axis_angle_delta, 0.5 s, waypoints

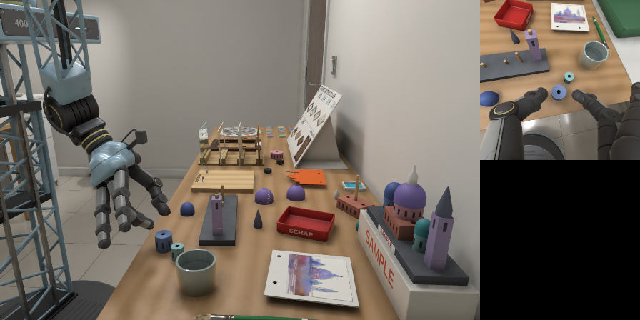R 545 -161 83, 65 -4 -76, 1 -100 5, 45, tips 0 -35 176, 30 125 157, 0 33 178, -30 124 157. Base. Camera 912 -757 410, -27 92 -30, 96 28 -1

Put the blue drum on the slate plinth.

position: 1.3 0.0 -4.7; rotation: 0.05 0.91 -0.42 0.1; gripper: 4.5; thumb: 0.0 0.0 0.0; index: 0.0 0.0 0.0; middle: 0.0 0.0 0.0; ring: 0.0 0.0 0.0
